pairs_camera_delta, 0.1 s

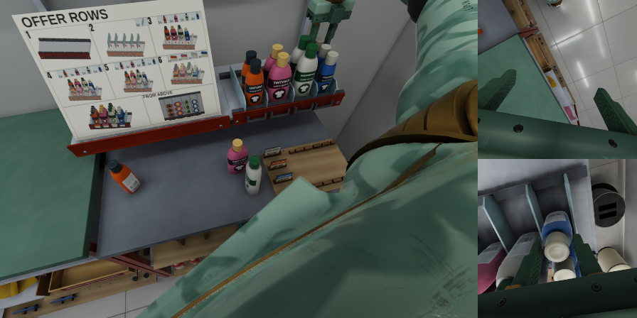R 248 -357 659, 0 55 84, 97 -20 13, 42. L -474 145 33, -1 55 83, -40 76 -51, 110. Base. Head -41 56. Camera 1457, 0 -55 -83

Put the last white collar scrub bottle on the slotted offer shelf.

R: position x=+0 y=-5 z=-6 | L: position x=+0 y=+0 z=+0 | base forward=+0 left=+0 turn_left=+0.0
